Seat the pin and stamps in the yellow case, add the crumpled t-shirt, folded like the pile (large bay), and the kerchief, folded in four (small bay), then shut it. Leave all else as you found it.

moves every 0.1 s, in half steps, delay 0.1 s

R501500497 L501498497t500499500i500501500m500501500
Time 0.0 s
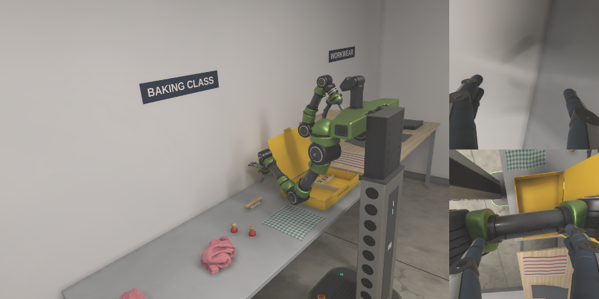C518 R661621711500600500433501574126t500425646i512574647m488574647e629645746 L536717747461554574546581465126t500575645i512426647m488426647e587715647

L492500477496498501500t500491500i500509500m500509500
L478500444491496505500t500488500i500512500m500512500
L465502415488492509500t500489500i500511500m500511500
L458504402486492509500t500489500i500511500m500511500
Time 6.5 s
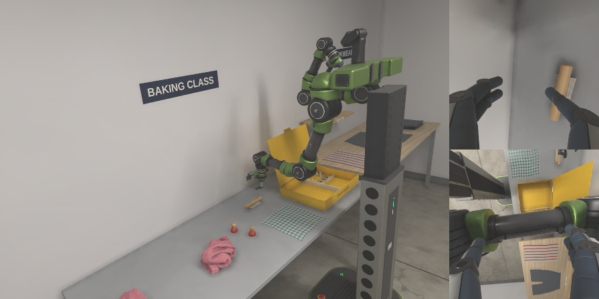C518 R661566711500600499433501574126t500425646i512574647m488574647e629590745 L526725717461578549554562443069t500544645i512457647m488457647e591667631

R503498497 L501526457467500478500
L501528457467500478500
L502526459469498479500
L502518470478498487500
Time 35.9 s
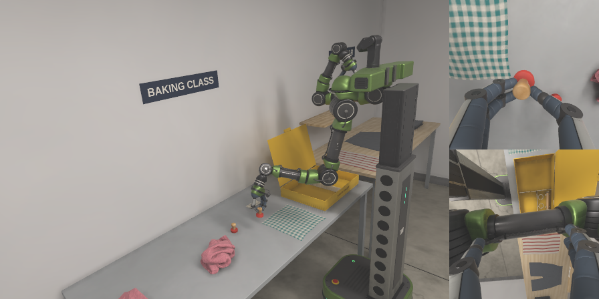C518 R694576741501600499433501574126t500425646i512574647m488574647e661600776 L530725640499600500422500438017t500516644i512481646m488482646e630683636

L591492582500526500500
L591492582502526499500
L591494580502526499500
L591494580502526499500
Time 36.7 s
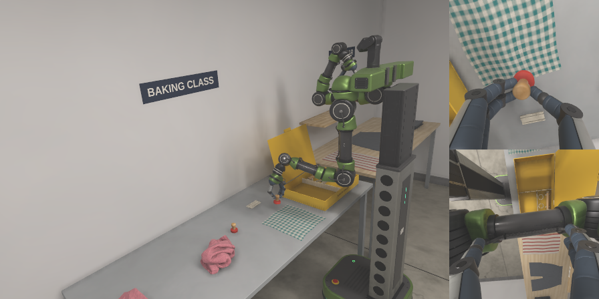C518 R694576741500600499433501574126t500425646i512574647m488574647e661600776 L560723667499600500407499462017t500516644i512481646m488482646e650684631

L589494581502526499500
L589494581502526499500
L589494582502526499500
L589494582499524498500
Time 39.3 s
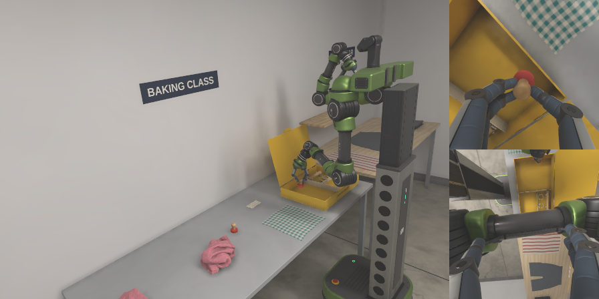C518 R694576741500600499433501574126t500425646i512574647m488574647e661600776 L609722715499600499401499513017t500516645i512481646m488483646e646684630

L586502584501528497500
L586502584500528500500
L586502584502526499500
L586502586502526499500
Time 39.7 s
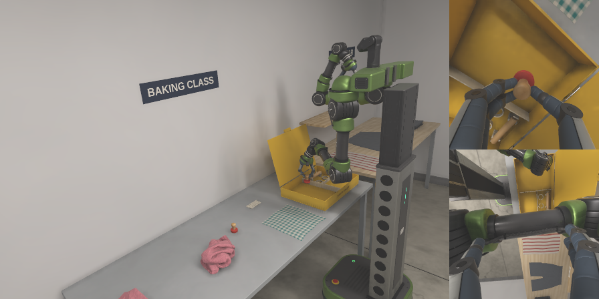C518 R694576741500600499433501574126t500425646i512574647m488574647e661600776 L624723730499600499404500529017t500516645i512481646m488483646e645683640

L586502586501526497500
L586502584501526497500
L586502584502526499500
L586502584502526499500
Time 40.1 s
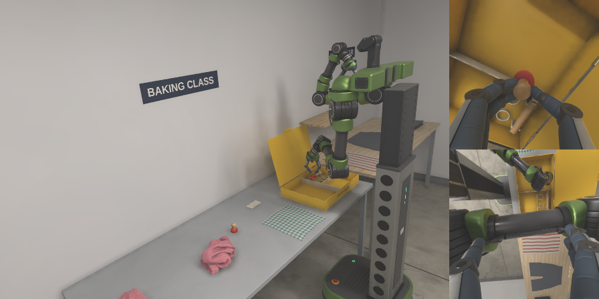C518 R694576741500600499433501574126t500425646i512574647m488574647e661600775 L639724745500600500410500544017t500516645i512481646m488483646e647682653

L585502582500526500500
L575510573500524500500
L564520566502520499500
L556528561502516499500
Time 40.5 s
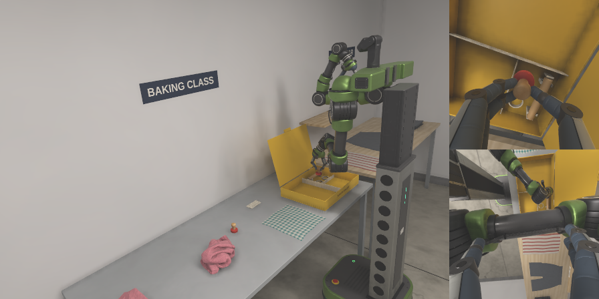C518 R694576741500600499433501574126t500425646i512574647m488574647e661600775 L652726759499600499417500556017t500516645i512481646m488483646e651678665

L553528557501516497500
L552530556502516499500
L552530556502516499500
L553530557502516499500
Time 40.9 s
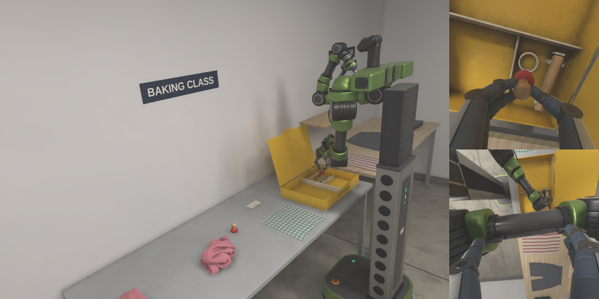C518 R694576741500600499433501574126t500425646i512574647m488574647e661600775 L662731770500600500423500564017t500516645i512481646m488483646e655674675

L549526554502514499500
L534518536500510500500
L519508517
hold
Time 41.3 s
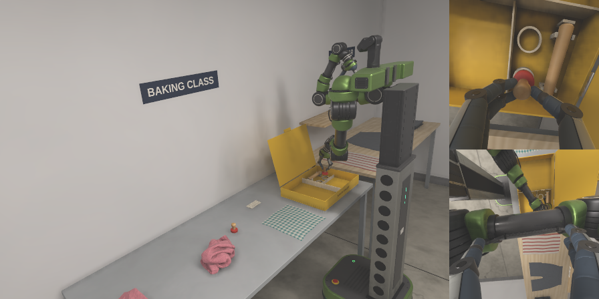C518 R694576742500600499433501574126t500425646i512574647m488574647e661600775 L668735778499600499428500569017t500516645i512481646m488483646e659669683

hold
hold
L499498496502500499500
hold
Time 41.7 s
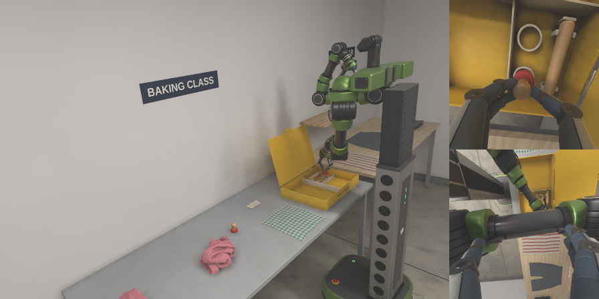C518 R694576741500600499433501574126t500425646i512574647m488574647e661600775 L668735778500600500428500569017t500516645i512481646m488483646e659669683

L499504498499500498500
L500512500
L500520500499500496500
L500524500501500496500
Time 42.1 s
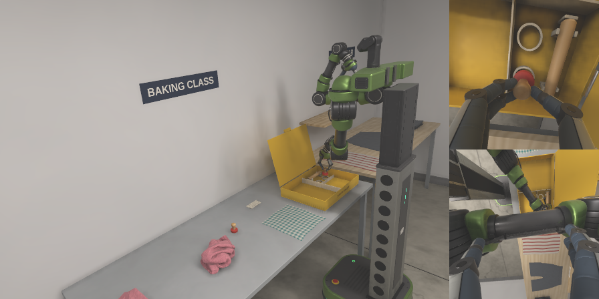C518 R694576741500600499433501574126t500425646i512574647m488574647e661600775 L668737778501600499428501569017t500516645i512481646m488483646e659668683

L500524500500500494500
L501524502
L500520500499500496500
hold
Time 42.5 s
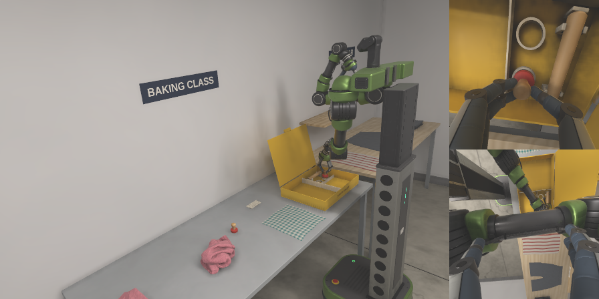C518 R694576741500600499433501574126t500425646i512574647m488574647e661600775 L668742779504600499428503569017t500516645i512481646m488483646e658667685

hold
hold
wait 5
L501500497
L501502497
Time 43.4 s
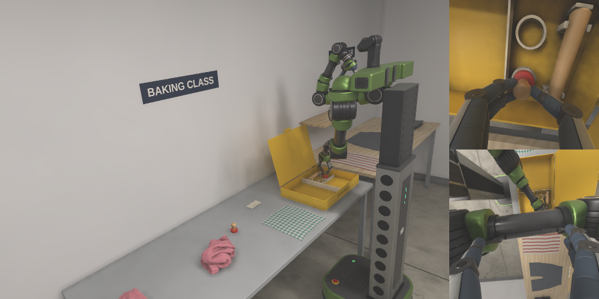C518 R694576741500600499433501574126t500425646i512574647m488574647e661600775 L668742779504600499428504569017t500516645i512481646m488483646e658667685

L501506497
L501508497
L499510498
L499510498
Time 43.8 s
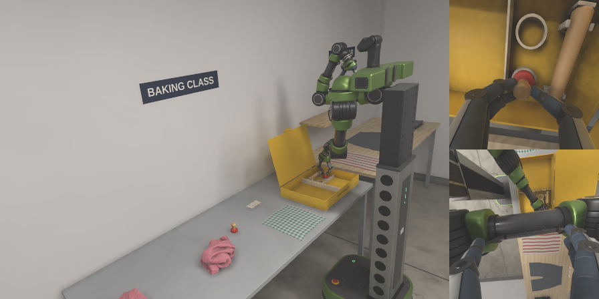C518 R694576741500600499433501574126t500425646i512574647m488574647e661600775 L669743779504600499428504569017t500516645i512481646m488483646e658667685

L499512496
L501512497
hold
L501502497
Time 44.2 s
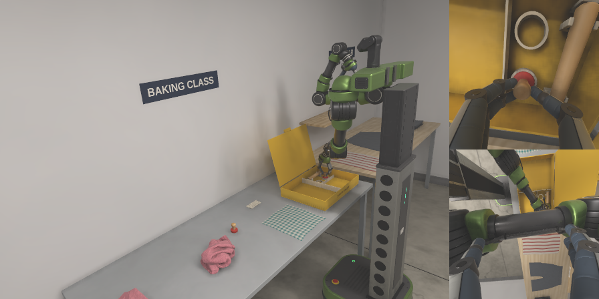C518 R694576741500600499433501574126t500425646i512574647m488574647e661600775 L669746779504600499428504569017t500516645i512481646m488483646e658666686

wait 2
Lt500490497i500510497m500509497
Lt500501500i500501500m500501500
L499500496t500501500i500499500m500499500
Lt500502500i500497500m500497500
Lt500503500i500496500m500496500
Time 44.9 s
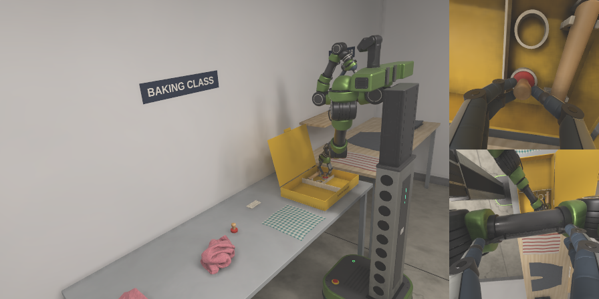C518 R694576741500600499433501574126t500425646i512574647m488574647e661600776 L669746779504600499428504569022t500519645i512479646m488481646e659666686

Lt500509500i500492500m500492500
Lt500513500i500489500m500489500
Lt500510500i500493500
Lm500495500
